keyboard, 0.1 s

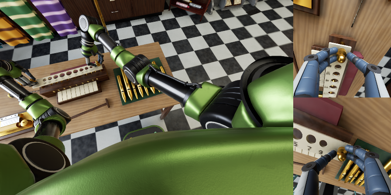R -323 604 486, 0 100 1, 68 -1 74, 21, tips 0 -22 145, 12 16 146, -12 17 146. L -697 605 351, 1 100 0, -45 1 89, 21, tips 0 19 145, 12 -19 147, -12 -19 146. Base. Head -16 68. Camera 751, 0 93 37, 100 0 0

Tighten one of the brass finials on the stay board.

R> w1 e9 x19 thumb 0 6 -2 index 0 -4 -2 middle 0 -5 -2 L> e9 x4 thumb 0 -1 -1 index 0 -1 -1 middle 0 2 -1
